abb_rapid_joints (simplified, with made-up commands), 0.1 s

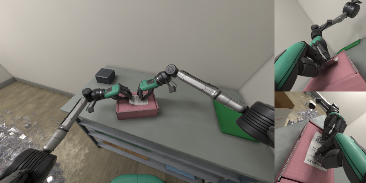R joints 63 34 -65 80 103 -64 -59, 504 -31 94, -1 17 -99, -2 99 17, 0, tips 15 43 123, 21 52 126, 4 50 125, -13 51 122, -27 53 109. L joints 27 22 -19 75 118 -72 -89, 499 48 106, 9 -81 -58, -6 58 -81, 0, tips 15 -40 124, 20 -51 125, 5 -52 125, -12 -49 121, -27 -50 109. Torso joints 295. Base. Head 0 40. Camera 115 0 533, 71 0 -70, 1 -100 0
T_ROB_R: MoveAbsJ [62.9,33.6,-65.0,80.5,102.7,-63.7,-59.3], v10, fine, tool0;
T_ROB_R: g_MoveTo 0.0;
T_ROB_R: Set_thumb [14.6,42.7,123.2];
T_ROB_R: Set_index [21.1,51.9,125.9];
T_ROB_R: Set_middle [3.7,49.5,124.7];
T_ROB_R: Set_ring [-12.7,51.0,121.7];
T_ROB_R: Set_little [-27.1,53.0,109.3];
T_ROB_L: MoveAbsJ [27.5,21.7,-19.4,74.6,117.7,-72.1,-89.0], v10, fine, tool0;
T_ROB_L: g_MoveTo 0.0;
T_ROB_L: Set_thumb [14.7,-40.4,124.1];
T_ROB_L: Set_index [20.3,-51.3,124.9];
T_ROB_L: Set_middle [4.8,-52.0,125.3];
T_ROB_L: Set_ring [-12.1,-48.8,121.4];
T_ROB_L: Set_little [-27.2,-49.7,109.5];
Set_torso [294.8];
Set_base [0.0,0.0,0.0];
Set_head [0.3,40.3];

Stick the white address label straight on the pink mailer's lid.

T_ROB_R: MoveAbsJ [62.4,33.3,-65.3,79.8,102.5,-63.4,-59.8], v50, fine, tool0;
T_ROB_R: g_MoveTo 0.3;
T_ROB_R: Set_thumb [16.6,57.6,116.7];
T_ROB_R: Set_index [20.6,41.9,121.4];
T_ROB_R: Set_middle [4.7,45.5,122.7];
T_ROB_R: Set_ring [-12.7,51.4,121.7];
T_ROB_R: Set_little [-27.1,53.7,109.3];
T_ROB_L: MoveAbsJ [27.7,21.6,-19.4,74.2,117.7,-72.2,-89.0], v20, fine, tool0;
T_ROB_L: Set_thumb [15.5,-51.2,120.5];
T_ROB_L: Set_index [19.7,-43.5,121.4];
T_ROB_L: Set_middle [4.5,-48.1,123.2];
T_ROB_L: Set_ring [-11.8,-47.0,120.5];
T_ROB_L: Set_little [-28.0,-50.4,109.5];
Set_head [0.5,40.3];
